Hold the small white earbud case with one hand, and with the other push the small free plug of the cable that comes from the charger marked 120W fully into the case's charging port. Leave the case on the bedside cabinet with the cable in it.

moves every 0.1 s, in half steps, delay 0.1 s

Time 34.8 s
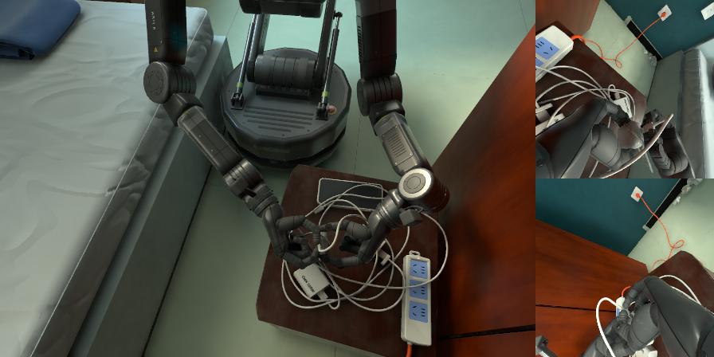C560 R514653297596496473477541412000t520537606i519556609m506545563r490543556l478542551e429631395 L516663302405529515493436577038t511484624i525433626m509430626r490458556l478458551e556648392

hold
hold
R501498504
hold
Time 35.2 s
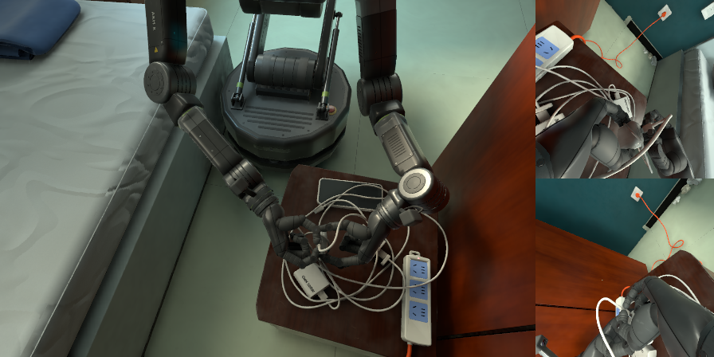C560 R514654297596496473477541412000t520537606i519556609m506545563r490543556l478542551e429631395 L516663302405529515493436577038t510484624i525433626m509430626r490458556l478458551e556648393

hold
L499494502499494498500
R500498506 L499494504499490496500
L498494506500486494500
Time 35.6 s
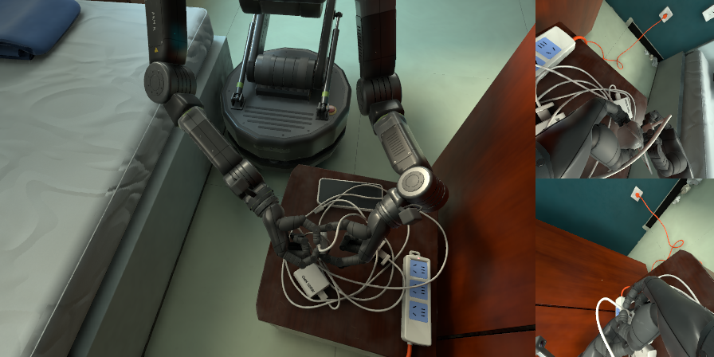C560 R514654297596496473477541412000t520537606i519556609m506545563r490543556l478542551e429631395 L516663302405530512490437577038t510484624i525433626m509430626r490458556l478458551e556648393

R500500506 L499492504498484491500
L499492504498486491500
L497494503500488494500e510502509
R500502506 L498494501502500501500e526494497
